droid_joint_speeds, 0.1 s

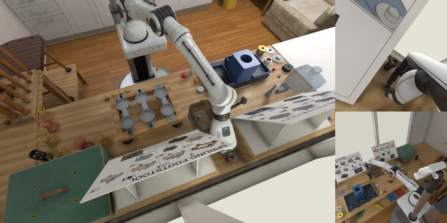R joints -16 69 40 -35 47 24, 904 211 32, -3 -3 -100, 99 -11 -3, 0, tips 21 51 176, 23 82 178, 9 62 96, -14 58 86, -30 57 77. Torso joints 515. Base. Camera 1023 -87 798, -44 13 -89, 33 94 -2

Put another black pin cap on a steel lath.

[0.00, -0.02, 0.00, 0.00, 0.02, -0.01, 1.00, 0.000, 0.000, 0.000, 0.000, 0.000, 0.000, 0.000, 0.000, 0.000, -0.008, 0.016, -0.016, -0.012, 0.015, -0.010, 0.001, 0.000, 0.000, 0.00]
